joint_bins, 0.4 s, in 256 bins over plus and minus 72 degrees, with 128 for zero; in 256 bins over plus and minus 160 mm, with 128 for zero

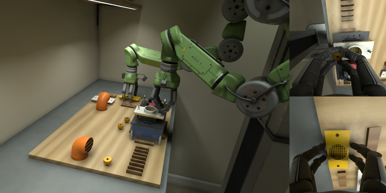R joints 9 -7 59 43 141 117 46, 516 -263 34, -1 1 -100, 8 100 0, 64, tips 18 -40 146, 18 40 146, -18 41 147, -18 -40 147. L joints -31 -55 81 89 66 -155 -89, 306 63 154, 0 0 -100, 100 -10 0, 0, tips 19 6 146, 18 -2 145, -18 -4 147, -18 3 146. Torso joints 803. Base. Camera 277 735 473, 14 -91 -39, -98 -19 10

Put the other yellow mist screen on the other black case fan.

128 128 128 128 128 128 128 108 128 129 129 128 126 128 128 124 128 128 132 128 128 128 128 128 128 128 128 49 128 151 134 128 99 137 128 98 137 128 158 138 128 128 128 128
